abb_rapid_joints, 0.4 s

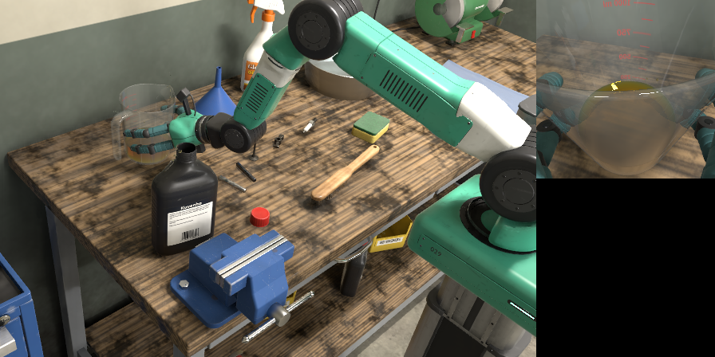R joints 77 67 93 -5 -49 92, 247 -718 68, 28 -89 -38, -95 -30 0, 111, tips 18 -60 147, 18 67 147, -18 61 147, -18 -56 147. Torso joints 928. Camera 879 199 804, -60 -52 -61, -72 69 12
MoveAbsJ [76.7,67.1,93.4,-4.9,-48.5,91.7], vmax, fine, tool0;
g_MoveTo 111.0;
Set_thumb [18.4,-60.2,147.3];
Set_index [18.4,66.7,147.3];
Set_middle [-18.4,61.2,147.4];
Set_ring [-18.4,-56.4,147.2];
Set_torso [927.5];

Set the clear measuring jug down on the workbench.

MoveAbsJ [76.7,67.0,93.5,-4.9,-48.6,91.7], vmax, fine, tool0;
g_MoveTo 120.2;
Set_thumb [18.3,-66.5,147.2];
Set_index [18.4,71.6,148.0];
Set_middle [-18.4,67.4,147.3];
Set_ring [-18.4,-62.6,147.1];
